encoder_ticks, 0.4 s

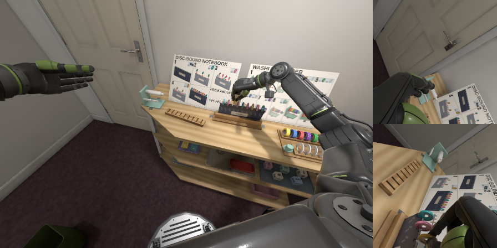R joints 57 62 -40 77 96 -66 -55, 572 -403 154, 28 -5 -96, 58 80 13, 0, tips 15 39 124, 16 53 125, 6 45 63, -10 43 56, -22 42 51. L joints 58 52 -23 119 65 -71 120, 522 171 389, 39 -90 -20, -83 -44 34, 96, tips 15 12 123, 21 -106 124, 4 -106 125, -13 -107 122, -28 -104 102. Torso joints 357. Base. Camera 100 -20 545, 67 -17 -73, -24 -97 0
2701,2756,1590,2922,3136,1295,1424,0,15,39,124,16,53,125,6,45,63,-10,43,56,-22,42,51,2712,2637,1792,3406,2788,1240,3410,96,15,12,123,21,-106,124,4,-106,125,-13,-107,122,-28,-104,102,357,0,0,2048

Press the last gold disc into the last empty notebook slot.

2699,2757,1590,2927,3134,1297,1429,0,18,63,113,21,30,114,6,45,63,-10,44,55,-22,42,50,2712,2637,1792,3406,2789,1240,3410,96,15,12,123,21,-106,124,4,-106,125,-13,-107,122,-28,-104,102,357,0,0,2048
